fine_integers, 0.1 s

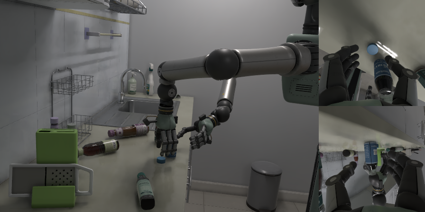R 478 225 70, 44 81 -38, -88 48 1, 76, tips 0 -47 145, 23 46 147, 0 46 147, -23 46 147. L 530 359 61, 0 1 -100, 75 -66 -1, 64, tips 0 42 145, 23 -40 147, 0 -40 147, -23 -40 147. Base. Camera 97 1441 502, 38 -90 -22, -91 -40 6
47792,22544,7031,-10285,17449,7015,7565,0,-4733,14543,2303,4602,14679,0,4602,14679,-2303,4602,14679,52990,35936,6117,-28559,-12892,-5,6366,0,4177,14483,2303,-3958,14669,0,-3958,14669,-2303,-3958,14669,0,0,0

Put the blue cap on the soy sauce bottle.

47872,22543,7018,-10281,17457,7032,7652,0,-4743,14536,2303,4591,14697,0,4591,14697,-2303,4591,14697,53020,35915,6098,-28572,-12886,-11,6329,0,4135,14481,2303,-3901,14685,0,-3901,14685,-2303,-3901,14685,3,10,-1
